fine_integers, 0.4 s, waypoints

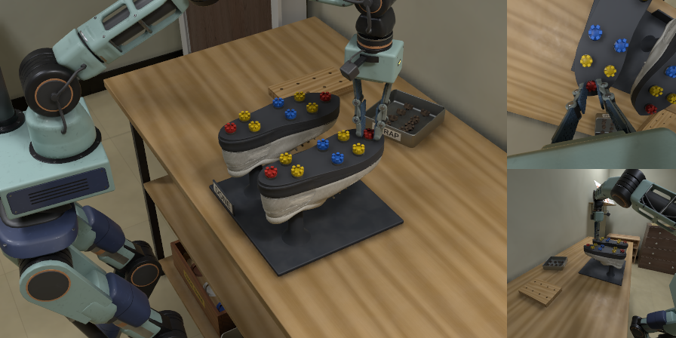R 588 -288 218, 0 1 -100, -70 71 1, 22. Base. Camera -14 -1314 1044, 26 74 -62, 93 -37 -6
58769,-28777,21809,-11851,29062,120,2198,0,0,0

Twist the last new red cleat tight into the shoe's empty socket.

58860,-28768,22207,-11675,29124,141,3211,-9,-19,0
